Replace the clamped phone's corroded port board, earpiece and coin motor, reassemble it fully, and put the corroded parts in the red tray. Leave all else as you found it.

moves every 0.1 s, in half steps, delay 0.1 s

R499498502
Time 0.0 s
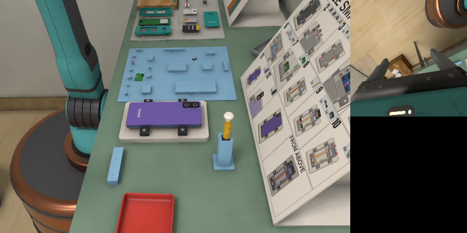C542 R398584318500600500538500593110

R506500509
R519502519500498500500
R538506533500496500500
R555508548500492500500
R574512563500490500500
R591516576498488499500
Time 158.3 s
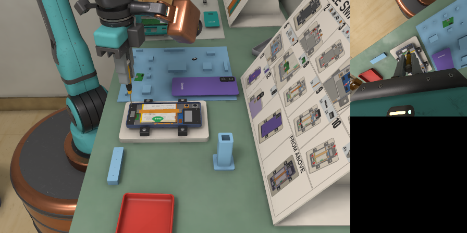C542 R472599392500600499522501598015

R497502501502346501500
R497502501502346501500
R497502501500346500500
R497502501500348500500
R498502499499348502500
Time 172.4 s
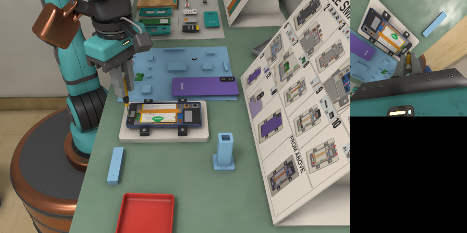C542 R471599381500600500447500415015

R499504502500350500500
R499504502500348500500
R499504502500348500500
R499504502500348500500
R499504502501348498500
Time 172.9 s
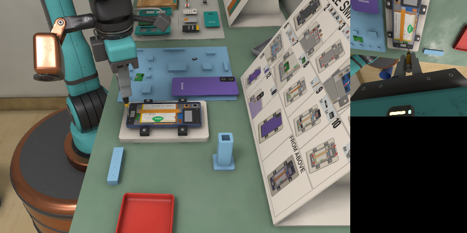C542 R471599381499600500542500409015

R496504502501346498500
R496504502501346498500
R496504502501346498500
R498504503500346500500
R499504502500346500500
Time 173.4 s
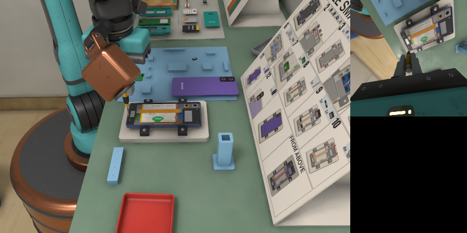C542 R471599381500600500599500488015

R497504501501348498500
R497504501501348498500
R497504501503348499500
R497504501500346500500
R497504501500346500500
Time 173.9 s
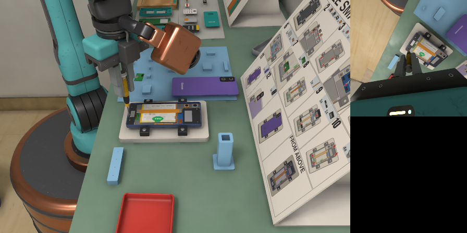C542 R471599381500600500563500578015

R497504501502346501500
R497504501502348501500
R497504501502348501500
R497504501502348501500
R497504501502346501500
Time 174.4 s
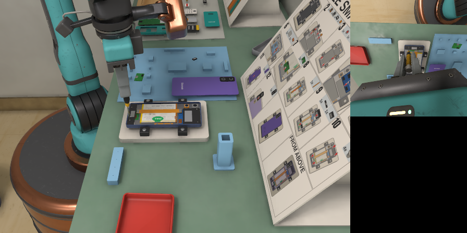C542 R471599381500600500468501595015

R499504502502346501500
R499504502502346501500
R499504502500348500500
R499504502500348500500
R499504502500368500500
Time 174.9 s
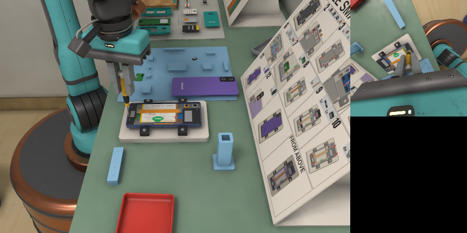C542 R471599381500600500403500522015

R499504502499410502500
R497504501499452502500
hold
hold
hold
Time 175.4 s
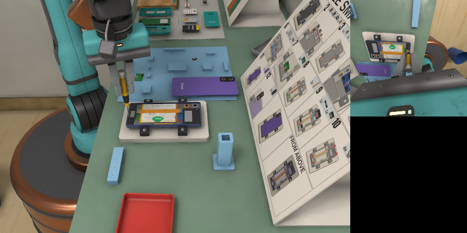C542 R471599381500600500404500474015

hold
hold
R499498502
R499492502500506500500
R500490500500544500500
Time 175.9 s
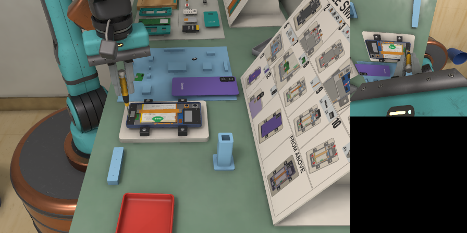C542 R471599381500600500404500473015

R499490502500588500500
R499494502500626500500
R499496502501642498500
R497498501501648498500
R497498501501650498500
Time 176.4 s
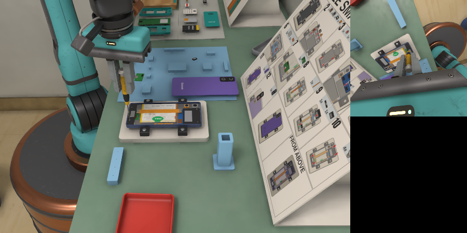C542 R472598381499600500407500536015

R497498501500652500500
R497498501498652499500
R497498501498652499500
R499498502498652499500
R499498502498652499500
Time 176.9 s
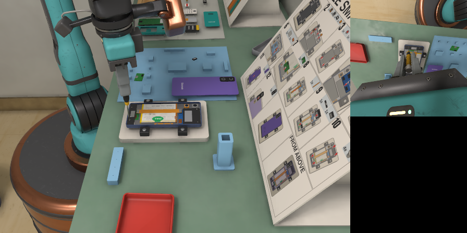C542 R471598381500600500481500598015

R499498502500652500500
R497498501500652500500
R497498501500652500500
R499498502498652499500
R499498502497652501500
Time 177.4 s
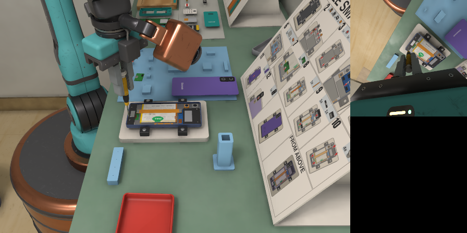C542 R471598381500600501573499568015

R498498503499652502500
R499498502499652502500
R499498502500650500500
R499498502500650500500
R499498502500652500500
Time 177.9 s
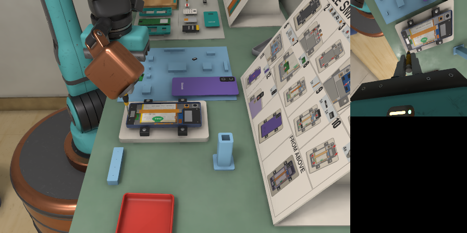C542 R471598381500600500597500474015

R499498502500652500500
R499498502502652501500
R499498502502652501500
R499498502502652501500
R499498502502652501500
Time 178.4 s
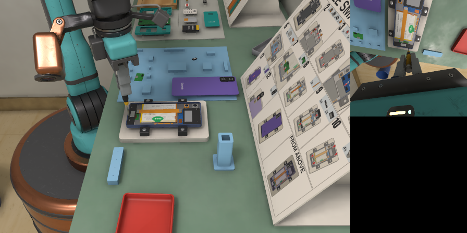C542 R471598381501600500529500404015

R499498502500652500500
R499498502500652500500
R499498502500630500500
R500498500502588501500
hold
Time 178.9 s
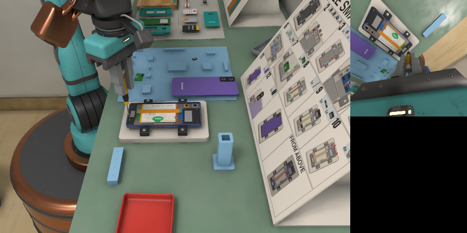C542 R471598381500600499437500422015

hold
R497498501
hold
hold
hold
R499500502
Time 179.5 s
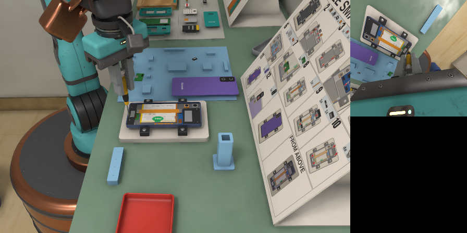C542 R471598381500600500428500431015

R497502501
R497506501498502499500
R497510501498494499500
R499508502500456500500
R500504500500412500500
R500504500500374500500
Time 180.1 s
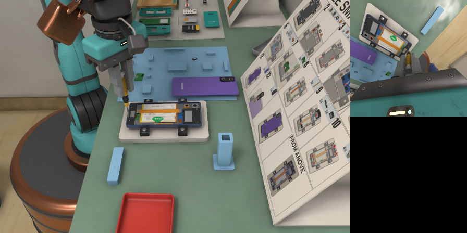C542 R471599381500600500435500424015

R500504500500356500500
R499504502500350500500
R499504502500348500500
R499504502500348500500
R499504502500346500500
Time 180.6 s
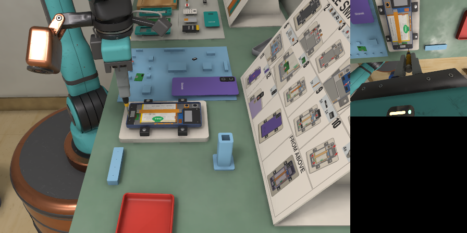C542 R471599381499600500523500403015

R498504503501346498500
R498504503501346498500
R498504503501348498500
R498504503500348500500
R496504502500348500500
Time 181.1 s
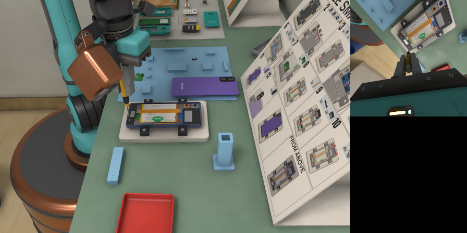C542 R472599381500600500595500468015

R496504502501346498500
R496504502501346498500
R497504501500346500500
R497504501500348500500
R497504501502348501500
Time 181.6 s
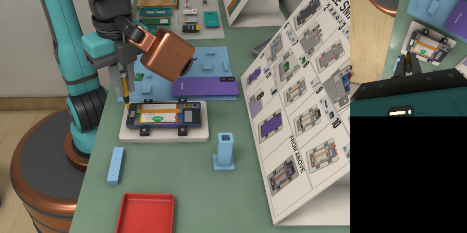C542 R471599381500600499577500563015

R497504501502348501500
R497504501502346501500
R497504501500346500500
R497504501500346500500
R497504501500346500500
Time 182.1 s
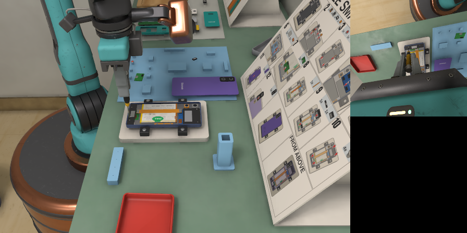C542 R471599381500600500487500599015

R498504499502346501500
R498504499502348501500
R498504499501348503500
R498504499500348500500
R500504500500346500500
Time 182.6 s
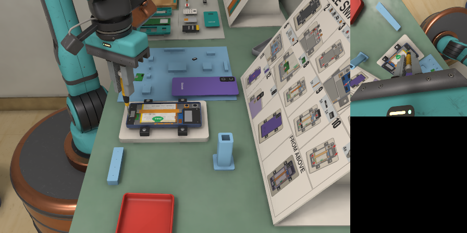C542 R471599381500600500409500542015

R500504500500366500500
R499504502499410502500
hold
R497504501500482500500
hold
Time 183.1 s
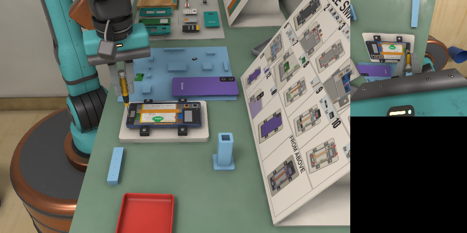C542 R471599381500600500403500475015

hold
hold
hold
R499498502
R499492502500508500500
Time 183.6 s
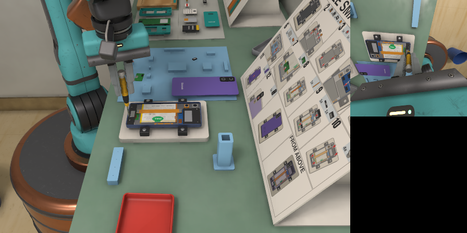C542 R471599381500600500404500473015

R499492502500544500500
R499492502500588500500
R497494501500626500500
R499496502500642500500
R497498501498648499500
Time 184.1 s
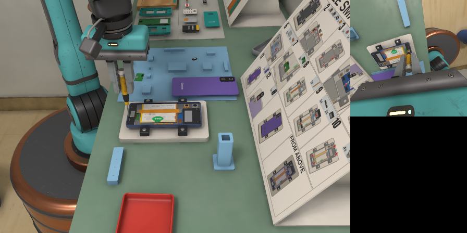C542 R471598381500600500402500517015

R499498502498650499500
R499498502498652499500
R499498502500652500500
R499498502500652500500
R497498501500652500500
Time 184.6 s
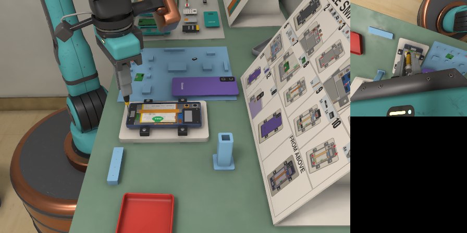C542 R471598381499600500462500592015

R497498501498652499500
R499498502498652499500
R499498502498652499500
R499498502498652499500
R499498502500652500500
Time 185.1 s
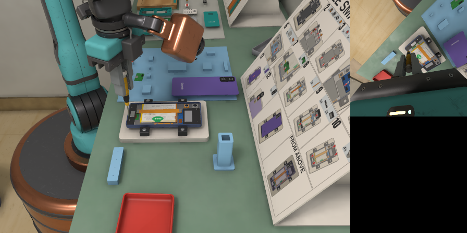C542 R471598381500600501558499581015

R499498502499652502500
R499498502499652502500
R499498502499652502500
R499496502500652500500
R499498502500650500500
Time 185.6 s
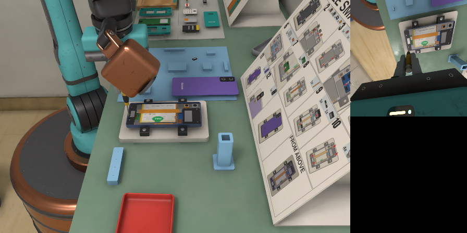C542 R471598381500600500600500493015

R499498502500650500500
R499498502499652502500
R497498501499652502500
R497498501502652501500
R499498502500652500500
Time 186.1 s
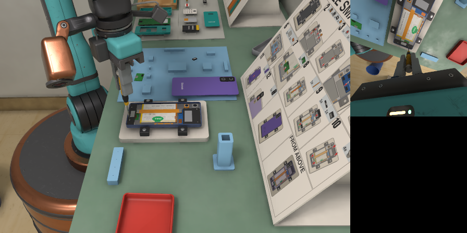C542 R471598381500600500547500412015

R499498502502652501500
R499498502500652500500
R500498500500652500500
R500498500500632500500
R499498502501588498500
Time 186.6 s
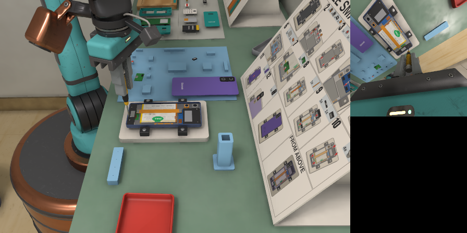C542 R471598381500600499450499413015

R497498501501546498500
R497498501
hold
hold
hold
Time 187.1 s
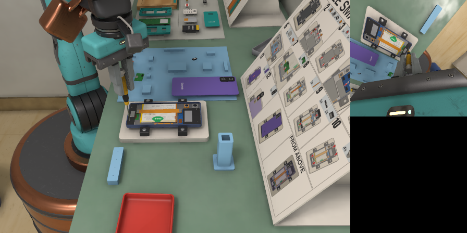C542 R471598381500600500427500431015

hold
R499500502
R499506502
R499508502500492500500
R497508501500454500500
R499504502500412500500
R499504502500374500500
R499504502499356502500
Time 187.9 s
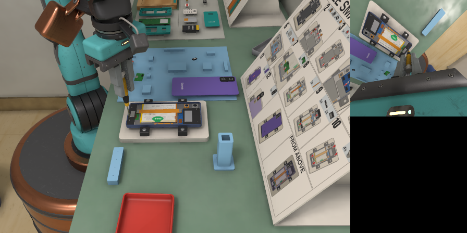C542 R471599381501600500440500420015

R499504502499350502500
R499504502500348500500
R499504502500348500500
R497504501500348500500
R496504502498348499500
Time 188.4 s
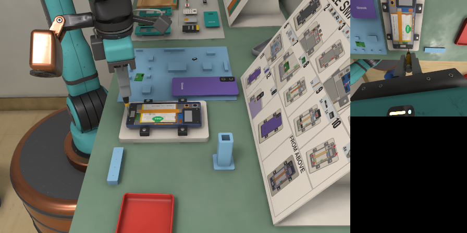C542 R472599381500600501533501405015

R496504502498346499500
R496504502498346499500
R497504501500346500500
R497504501500346500500
R497504501500348500500
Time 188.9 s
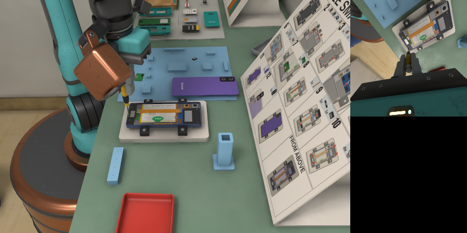C542 R471599381500600500597500478015

R497504501500348500500
R497504501500348500500
R497504501500346500500
R497504501500346500500
R497504501501346498500
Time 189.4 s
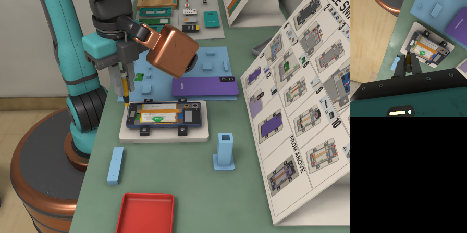C542 R471599381500600500571501571015

R497504501502348501500
R497504501502348501500
R497504501502348501500
R498504499502346501500
R498504499500346500500
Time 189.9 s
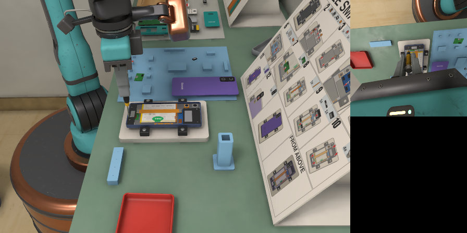C542 R471599381500600500477500597015

R498504499500346500500
R498504499500348500500
R500504500500348500500
R500504500500348500500
R499504502500368500500
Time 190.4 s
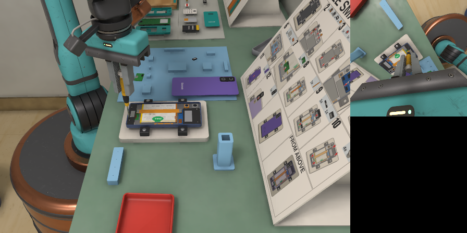C542 R471599381500600500405500532015

R499504502500410500500
R499504502500452500500
hold
hold
hold
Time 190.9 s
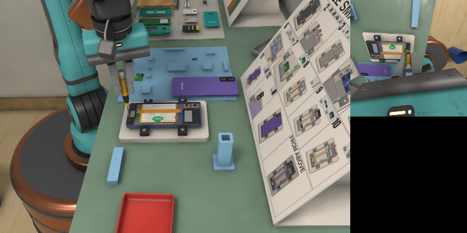C542 R471599381500600500403500474015

hold
R499498502
R498494503500508500500
R498492503500544500500
R498492503500588500500
